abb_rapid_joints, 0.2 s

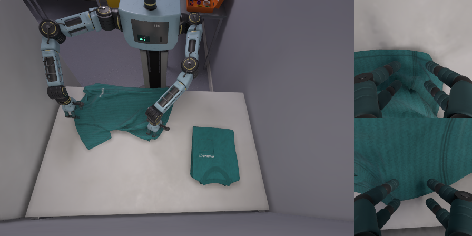R joints 88 71 -114 83 93 -63 15, 459 -460 49, 0 1 -100, 100 -7 0, 44, tips 18 -30 131, 19 30 131, -19 30 131, -19 -30 131. L joints 80 2 -103 45 -88 73 17, 573 35 59, 0 0 -100, 89 -45 0, 39, tips 19 27 131, 19 -27 131, -19 -28 131, -19 27 131. Torso joints 732. Base. Camera 963 75 1056, -43 9 -90, 1 100 9
T_ROB_R: MoveAbsJ [87.9,71.2,-114.2,83.3,92.7,-63.5,15.3], vmax, fine, tool0;
T_ROB_R: g_MoveTo 44.0;
T_ROB_R: Set_thumb [18.5,-30.1,131.1];
T_ROB_R: Set_index [18.6,30.1,131.0];
T_ROB_R: Set_middle [-18.6,30.0,131.0];
T_ROB_R: Set_ring [-18.6,-29.9,130.8];
T_ROB_L: MoveAbsJ [79.8,1.8,-102.8,44.6,-88.1,73.4,16.7], vmax, fine, tool0;
T_ROB_L: g_MoveTo 38.5;
T_ROB_L: Set_thumb [18.8,27.3,130.5];
T_ROB_L: Set_index [18.6,-27.4,130.9];
T_ROB_L: Set_middle [-18.6,-27.7,131.3];
T_ROB_L: Set_ring [-18.6,27.3,131.0];
Set_torso [731.5];
Set_base [0.0,0.0,0.0];

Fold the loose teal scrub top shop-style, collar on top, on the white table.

T_ROB_R: MoveAbsJ [85.4,69.1,-114.5,80.5,93.5,-61.0,15.6], vmax, fine, tool0;
T_ROB_R: g_MoveTo 43.9;
T_ROB_R: Set_thumb [18.5,-30.0,131.1];
T_ROB_R: Set_index [18.6,30.5,130.9];
T_ROB_R: Set_middle [-18.6,30.3,131.0];
T_ROB_R: Set_ring [-18.6,-30.2,130.9];
T_ROB_L: MoveAbsJ [77.2,-0.8,-103.1,39.1,-88.3,71.8,14.7], vmax, fine, tool0;
T_ROB_L: Set_thumb [18.8,27.5,130.5];
T_ROB_L: Set_index [18.6,-27.8,131.0];
T_ROB_L: Set_middle [-18.6,-28.3,131.1];
T_ROB_L: Set_ring [-18.6,27.7,131.1];
